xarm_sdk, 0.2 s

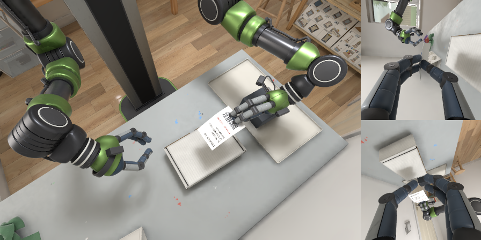R 497 -167 1018, 3 65 -76, -94 27 20, 12, tips 0 -15 146, 12 14 146, -12 14 147. L 582 81 1029, -24 -97 -8, 2 8 -100, 0, tips 0 6 145, 12 -6 146, -12 -7 146. Base. Camera 667 -135 1497, -34 18 -92, 58 81 -6
right.set_servo_cartesian([496.8, -167.0, 1017.9, 165.4, 38.3, -115.3])
right.set_gripper_position(82)
right.move_thumb(0.0, -15.0, 145.8)
right.move_index(11.5, 14.4, 146.5)
right.move_middle(-11.5, 14.2, 146.6)
left.set_servo_cartesian([581.9, 80.6, 1028.9, -94.7, -0.2, 165.9])
left.set_gripper_position(0)
left.move_thumb(0.0, 5.7, 144.8)
left.move_index(11.5, -6.4, 146.4)
left.move_middle(-11.5, -6.7, 146.2)
base.move(0.0, 0.0, 0.0)

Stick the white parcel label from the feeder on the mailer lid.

right.set_servo_cartesian([531.3, -149.6, 982.2, 165.3, 38.3, -116.8])
right.set_gripper_position(85)
right.move_thumb(0.0, -15.2, 145.9)
right.move_index(11.5, 14.7, 146.5)
right.move_middle(-11.5, 14.5, 146.6)
left.set_servo_cartesian([574.4, 56.0, 1009.5, -97.8, -0.4, 185.4])
left.set_gripper_position(2)
left.move_thumb(0.0, -6.5, 137.8)
left.move_index(11.5, 5.1, 141.4)
left.move_middle(-11.5, 4.1, 141.3)
base.move(0.0, -0.2, 0.0)
